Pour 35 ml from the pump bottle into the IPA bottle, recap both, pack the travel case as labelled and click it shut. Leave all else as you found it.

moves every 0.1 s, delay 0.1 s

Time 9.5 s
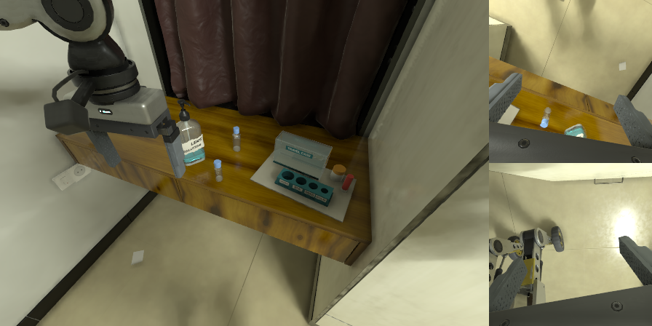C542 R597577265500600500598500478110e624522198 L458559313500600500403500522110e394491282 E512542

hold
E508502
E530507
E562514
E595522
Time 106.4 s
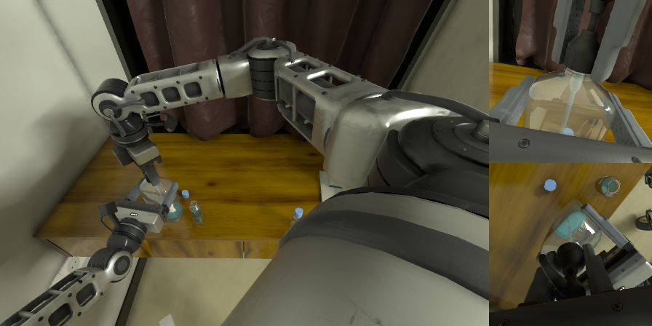C545 R446603337499600500565501424030e518538344 L448612343518500598598500482082e420578228 E452545

R501500500500551499500
R502500500500551499500
R502500500499551499500
R501501499499551499500
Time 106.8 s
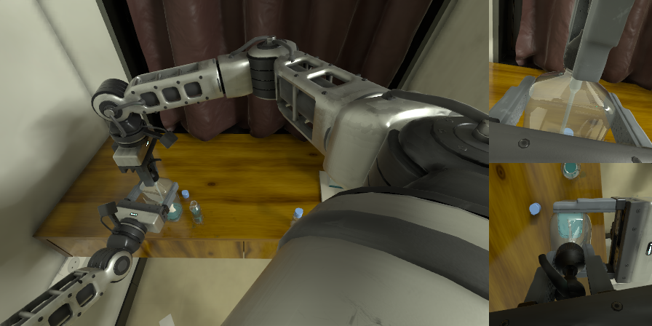C545 R446603338498600501494500400030e518537344 L448612343518500598598500482082e420578227 E452545

R501500499499552499500
R501500499499552499500
R501500499499551499500
R501500499499551499500e499497500
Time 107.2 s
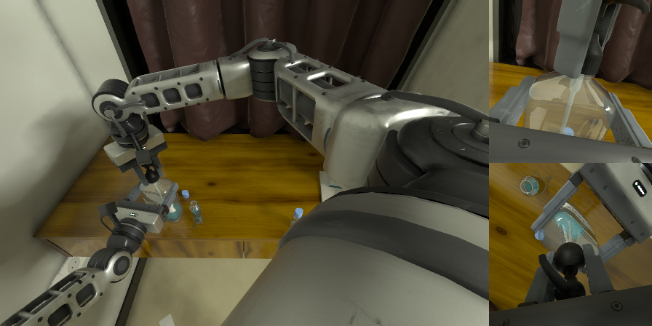C545 R447603338499600501426500432030e518538344 L448612343518500598598500482082e420578227 E452545

R501500498499551499500
R501500498499545499500
R501499498499536499500
R500500499499524500500
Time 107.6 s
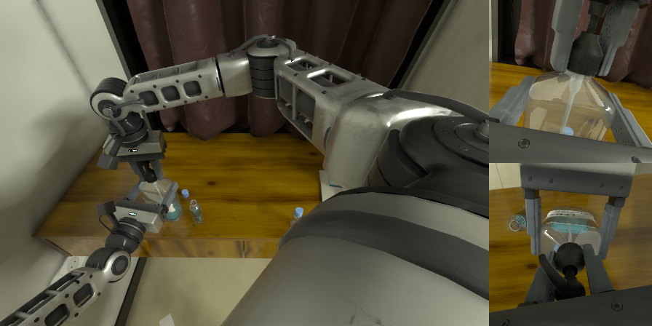C545 R443606338500600501400500494030e515540344 L445615343520500598598500480082e415581227 E452545

R500500499499512500500
hold
hold
hold
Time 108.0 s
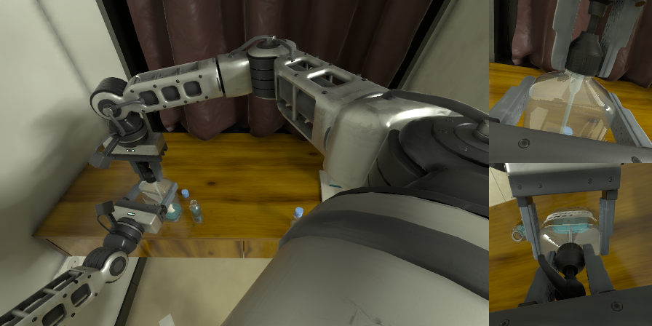C545 R443606338499600500400499506030e515541344 L445615342522500598598500478082e415580228 E452545

hold
hold
hold
hold
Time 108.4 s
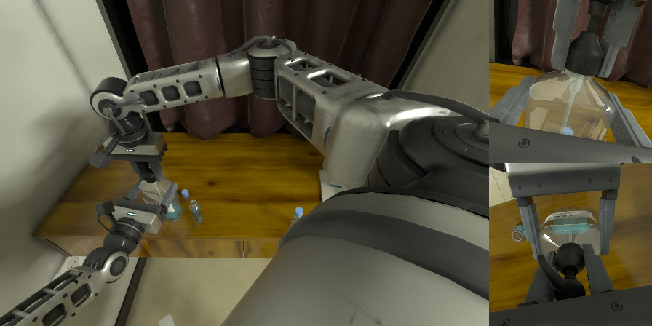C545 R443606338500600500400499506030e515541344 L445615342521500598598500479082e415580228 E452545

hold
hold
hold
hold
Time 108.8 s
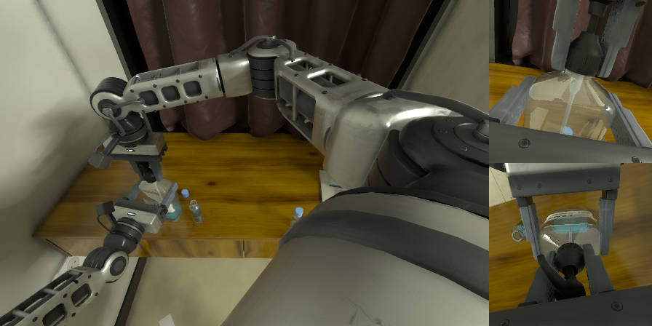C545 R443606338500600500400500506030e515541344 L445615343521500598598500479082e415580228 E452545

hold
hold
hold
hold
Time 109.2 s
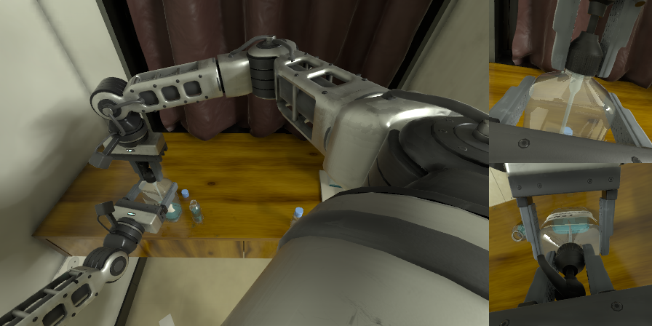C545 R443606338500600500400500506030e515541344 L445615343521500598598500479082e415580228 E452545

hold
hold
hold
hold
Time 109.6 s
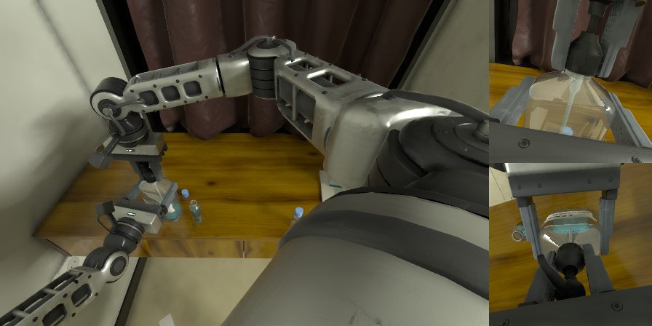C545 R443606338500600500400500506030e515541344 L445615342521500598598500479082e415580228 E452545

hold
hold
hold
hold
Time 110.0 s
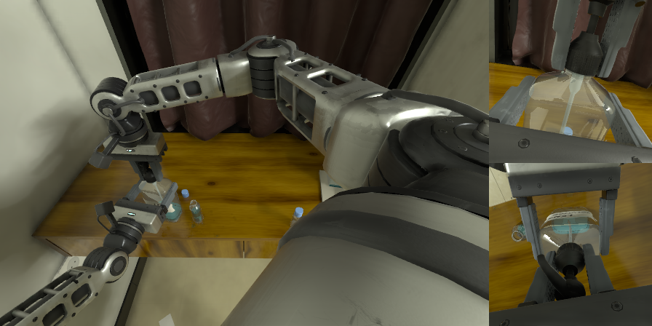C545 R443606338500600500400499506030e515541344 L445615342521500598598500479082e415580228 E452545

hold
hold
hold
hold
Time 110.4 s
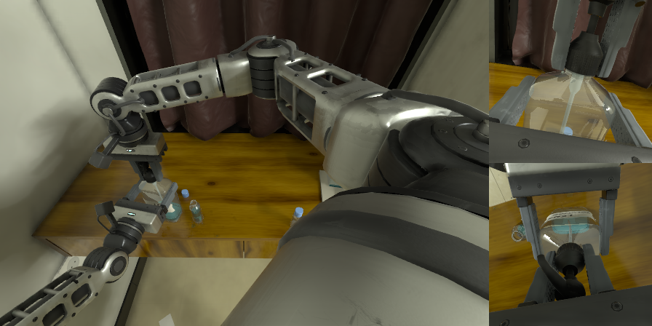C545 R443606338500600500400499506030e515541344 L445615343521500598598500479082e415580228 E452545

hold
hold
hold
hold
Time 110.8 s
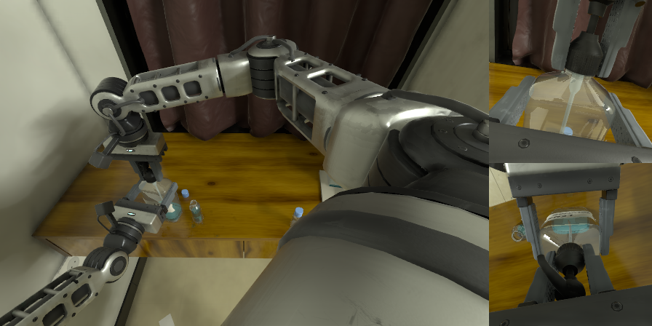C545 R443606338499600500400499506030e515541344 L445615343521500598598500479082e415580228 E452545

hold
hold
hold
hold
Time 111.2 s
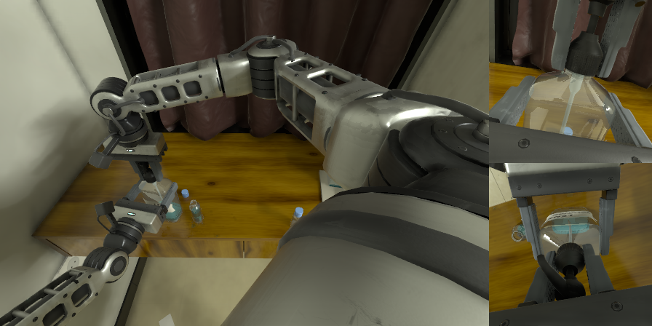C545 R443606338499600500400499506030e515541344 L445615343521500598598500479082e415580228 E452545

hold
hold
hold
hold
